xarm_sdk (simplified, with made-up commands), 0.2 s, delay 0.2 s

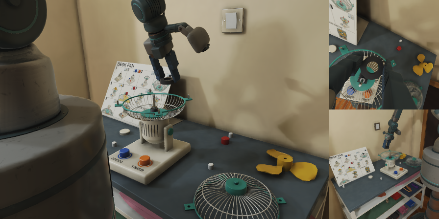R 540 220 279, 41 6 -91, 32 -94 8, 49. Base. Camera 12 -460 464, 54 77 -33, 81 -59 -4
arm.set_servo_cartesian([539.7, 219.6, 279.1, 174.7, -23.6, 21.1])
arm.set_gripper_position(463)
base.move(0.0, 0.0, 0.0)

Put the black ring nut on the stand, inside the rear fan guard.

arm.set_servo_cartesian([480.7, 214.3, 257.7, 174.9, -23.3, 21.5])
arm.set_gripper_position(372)
